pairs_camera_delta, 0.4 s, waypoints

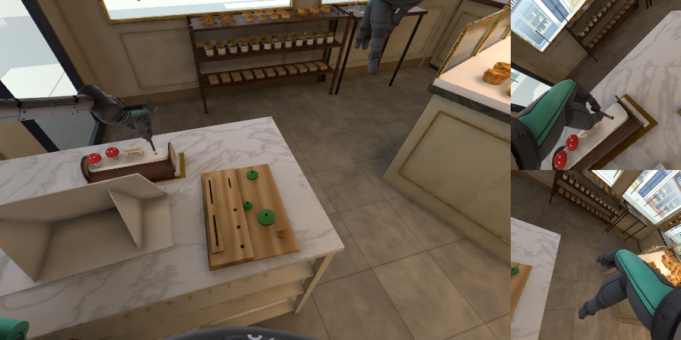R 222 -233 463, 0 67 74, 12 -73 67, 96, tips 15 -12 123, 21 106 124, 4 106 125, -13 107 122, -28 104 102. L -337 -107 732, 1 64 77, 5 77 -64, 0, tips 15 -40 124, 16 -57 125, 7 -45 63, -11 -43 56, -22 -42 51. Base. Camera 625, 0 -68 -74

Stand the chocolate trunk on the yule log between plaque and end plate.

R: position x=+0 y=+0 z=+0 | L: position x=-3 y=+4 z=+9 rotation rx=+0.4 ry=-0.2 rz=+0.6 thumb thumb_x=+1 thumb_y=-11 thumb_z=-4 index index_x=+2 index_y=+10 index_z=-4 middle middle_x=+0 middle_y=+0 middle_z=+0 ring ring_x=+0 ring_y=+0 ring_z=+0 little little_x=+1 little_y=+1 little_z=+0 | base forward=+0 left=+0 turn_left=+0.0
